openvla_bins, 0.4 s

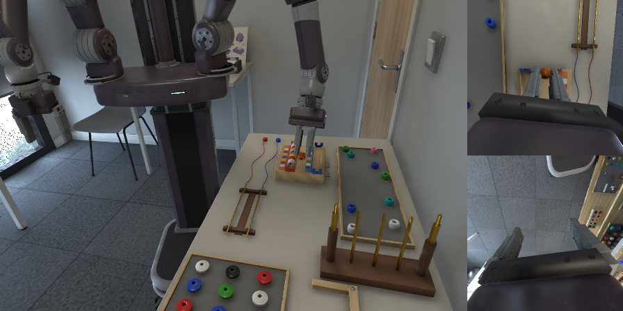R -508 -53 818, 8 87 49, 100 -5 -6, 94. L 196 -11 848, -13 99 6, -91 -15 39, 21. Base. Camera 519, -8 -87 -49

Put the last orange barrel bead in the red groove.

128 128 128 128 128 128 255 109 129 140 82 102 131 49 128 128 128
